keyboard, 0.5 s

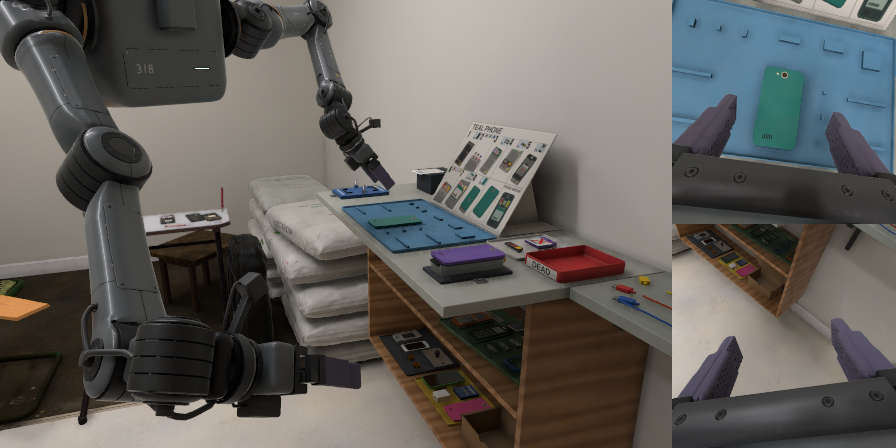R -34 352 524, 59 52 61, 81 -37 -46, 94. L 120 276 1351, 60 79 16, 26 0 -97, 94. Base. Camera 412, -1 28 96, 100 3 0

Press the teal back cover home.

esc
